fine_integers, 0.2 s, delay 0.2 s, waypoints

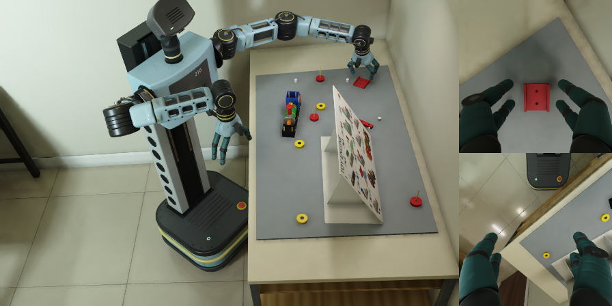R 433 -130 1075, 0 0 -100, 0 100 0, 112, tips 19 -66 131, 19 66 131, -19 66 131, -19 -66 131. L 433 693 841, -3 26 -97, 100 10 0, 67, tips 19 42 131, 19 -41 131, -19 -42 131, -19 42 131. Base. Camera 1274 -860 2213, -53 45 -72, 74 66 -13
43324,-12970,107510,-4,-31396,20,11170,1858,-6586,13115,1857,6571,13121,-1857,6571,13121,-1857,-6570,13121,43332,69319,84145,-19714,-21741,-2568,6732,1863,4204,13125,1857,-4148,13086,-1857,-4189,13080,-1857,4210,13070,0,0,0

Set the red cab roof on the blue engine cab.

43249,-12940,107464,-4,-31407,4,11170,1858,-6583,13117,1857,6567,13123,-1857,6567,13123,-1857,-6567,13123,43466,69170,81145,-19714,-21739,-2566,5495,1863,3304,13125,1857,-3248,13086,-1857,-3289,13080,-1857,3211,13070,6,14,0
